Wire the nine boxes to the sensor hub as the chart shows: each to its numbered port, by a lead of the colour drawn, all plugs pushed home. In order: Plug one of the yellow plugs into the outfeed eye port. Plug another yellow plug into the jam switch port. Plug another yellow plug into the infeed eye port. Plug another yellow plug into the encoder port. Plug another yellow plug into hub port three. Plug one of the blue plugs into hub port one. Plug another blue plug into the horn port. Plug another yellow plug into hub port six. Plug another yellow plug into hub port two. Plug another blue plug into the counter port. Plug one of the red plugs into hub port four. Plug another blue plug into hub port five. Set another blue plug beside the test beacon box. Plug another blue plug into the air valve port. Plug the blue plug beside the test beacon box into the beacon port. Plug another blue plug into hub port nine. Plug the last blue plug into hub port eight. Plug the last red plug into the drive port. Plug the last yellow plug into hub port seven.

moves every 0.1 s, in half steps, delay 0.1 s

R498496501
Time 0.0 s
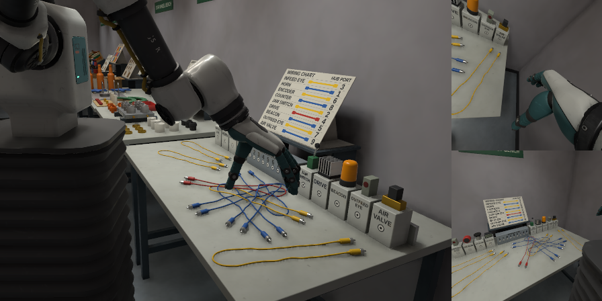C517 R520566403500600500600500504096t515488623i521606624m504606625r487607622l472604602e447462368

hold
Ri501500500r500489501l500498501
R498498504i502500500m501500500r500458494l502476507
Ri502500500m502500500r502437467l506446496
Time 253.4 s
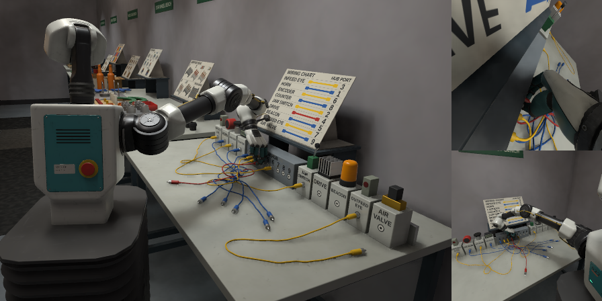C517 R540620597496600498546500411009t513533624i523556625m505557625r490543556l478542551e502544550

R507496503t505527490i498488495m500485492
R510496503
R511496505
R513496505
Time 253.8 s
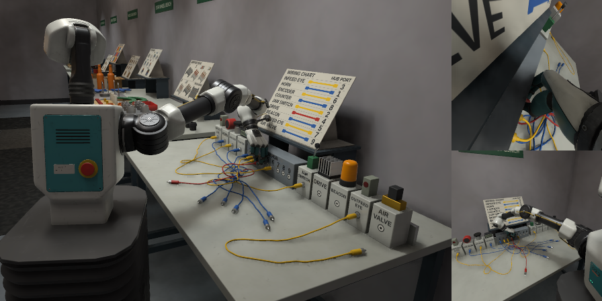C517 R541620597496600498546500411008t512533624i523556625m506556625r490543556l478542551e502545551

R511496505
R511496505
Rt507527489
Rt506529488m499487493
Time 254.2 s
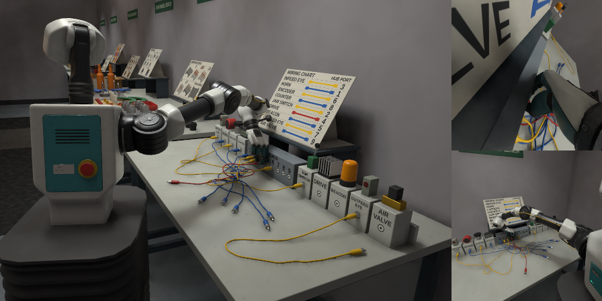C517 R542620597496600498546500411008t512533624i523556625m507556625r490543556l478542551e501547552

hold
hold
R506496501502498496500
R499496498504498495500
R495496496505498494500
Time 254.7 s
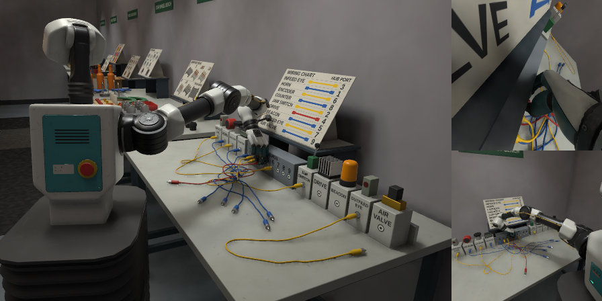C517 R542620597498600499546500411008t511533624i523556625m507557625r490543556l478542551e501546552

R494496495503498493500
R494494495
R495494496500500497500
hold
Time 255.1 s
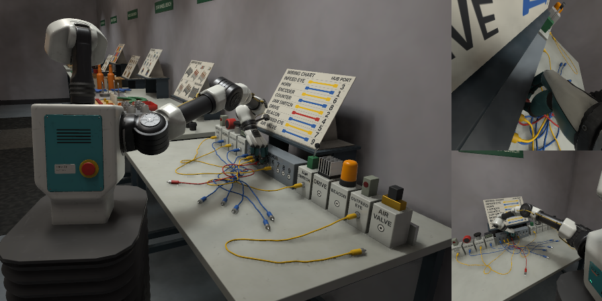C517 R541620597501600500547500412008t513533624i524556625m507557625r490543556l478542551e502543550

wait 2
Rt504528489
Rt502515496i499494498m499493497
R496496498t499500500i500499500m500499500
Rt500498500i500502500m500502500
